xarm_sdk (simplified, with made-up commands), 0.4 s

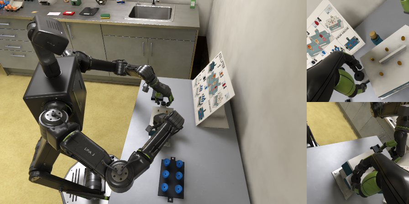R 460 -141 124, 2 2 -100, -24 97 2, 19, tips 14 28 124, 23 61 125, 6 63 125, -10 43 56, -22 42 51. L 519 55 118, 0 1 -100, -96 28 0, 37, tips 15 -21 125, 24 -73 125, 6 -72 125, -10 -40 66, -21 -39 60. Base. Camera 329 -750 938, 11 70 -70, 99 -15 1
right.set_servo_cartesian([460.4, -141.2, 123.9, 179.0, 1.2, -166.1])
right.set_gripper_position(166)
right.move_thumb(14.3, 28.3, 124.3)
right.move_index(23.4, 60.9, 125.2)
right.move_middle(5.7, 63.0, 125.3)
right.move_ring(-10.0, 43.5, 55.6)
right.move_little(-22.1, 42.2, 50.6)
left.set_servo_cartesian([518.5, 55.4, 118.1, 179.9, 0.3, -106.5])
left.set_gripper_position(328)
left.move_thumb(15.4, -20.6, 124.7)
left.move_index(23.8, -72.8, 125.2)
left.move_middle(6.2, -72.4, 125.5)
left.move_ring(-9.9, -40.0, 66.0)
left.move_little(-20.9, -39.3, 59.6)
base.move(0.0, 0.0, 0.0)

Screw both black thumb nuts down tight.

right.set_servo_cartesian([462.8, -142.9, 122.9, 180.0, -0.2, -172.5])
right.set_gripper_position(31)
right.move_thumb(17.3, 48.3, 117.3)
right.move_index(22.4, 50.9, 122.2)
right.move_middle(5.7, 51.0, 120.3)
right.move_ring(-10.2, 42.9, 55.8)
right.move_little(-21.7, 42.2, 50.6)
left.set_servo_cartesian([518.6, 55.2, 118.0, 179.9, 0.3, -106.5])
left.set_gripper_position(325)
left.move_thumb(15.5, -20.7, 124.7)
left.move_index(23.8, -73.1, 125.7)
left.move_middle(6.2, -72.6, 125.5)
left.move_ring(-9.9, -39.9, 66.4)
left.move_little(-21.2, -38.4, 60.3)
